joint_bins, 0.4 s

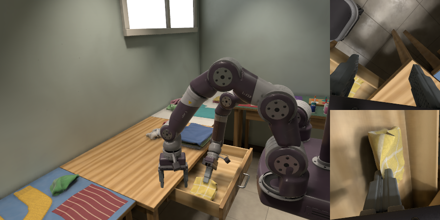R joints 8 62 34 76 74 46 -78, 427 -83 733, 0 70 -72, 0 72 70, 3. L joints 9 13 34 98 0 35 -70, 420 246 943, 1 0 -100, 87 50 1, 80. Torso joints 707. Base. Camera 29 843 1485, 54 -78 -32, -84 -54 -7

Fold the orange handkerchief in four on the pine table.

137 139 125 120 118 132 129 15 128 128 128 128 128 128 128 217 128 128 128 128
